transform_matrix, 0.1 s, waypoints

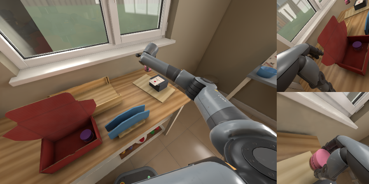R 791 -256 157, 6 -2 -100, 91 -41 7, 52, tips 17 14 123, 27 87 128, 6 78 125, -16 82 121. L 265 451 275, 7 -1 -100, -96 27 -7, 96, tips 17 13 122, 29 -106 123, 6 -107 125, -18 -107 121. Base. Camera 131 -19 565, 69 -16 -71, -22 -97 0
right matrix: 0.413 0.908 0.065 0.791 0.911 -0.413 -0.022 -0.256 0.007 0.068 -0.998 0.157; gripper: 0.052; thumb: 0.017 0.014 0.123; index: 0.027 0.087 0.128; middle: 0.006 0.078 0.125; ring: -0.016 0.082 0.121
left matrix: -0.266 -0.961 0.075 0.265 -0.964 0.266 -0.009 0.451 -0.012 -0.075 -0.997 0.275; gripper: 0.096; thumb: 0.017 0.013 0.122; index: 0.029 -0.106 0.123; middle: 0.006 -0.107 0.125; ring: -0.018 -0.107 0.121
base: 0.000 0.000 0.000

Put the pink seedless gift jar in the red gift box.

right matrix: 0.413 0.908 0.066 0.790 0.911 -0.413 -0.022 -0.256 0.007 0.070 -0.998 0.159; gripper: 0.037; thumb: 0.018 0.029 0.121; index: 0.028 0.089 0.127; middle: 0.006 0.066 0.123
left matrix: -0.264 -0.960 0.090 0.263 -0.964 0.264 -0.006 0.451 -0.017 -0.088 -0.996 0.275
base: -0.015 0.000 0.048
